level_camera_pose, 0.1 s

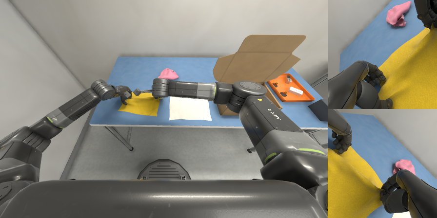R -44 520 417, 0 100 1, -16 -1 99, 0, tips 16 56 116, 17 64 126, 3 56 125, -12 53 122, -28 55 109. L -230 551 434, 0 100 0, -22 0 -97, 43, tips 15 -17 125, 21 -75 125, 4 -75 126, -13 -76 122, -27 -78 109. Base. Head 0 54. Camera 1373, 0 84 55, 100 0 0
R489630354500600501484499599000t500500500i500500500m500500500r500500500l500500500 L442638358500600500478500403043t500500500i500500500m500500500r500500500l500500500 B500500500 E500500

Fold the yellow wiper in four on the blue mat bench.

Rt504517490i503475490m502490495r500501500 L442638358500600500478501403035t500496500i500505500m500506500r500506500l500504500 E500499
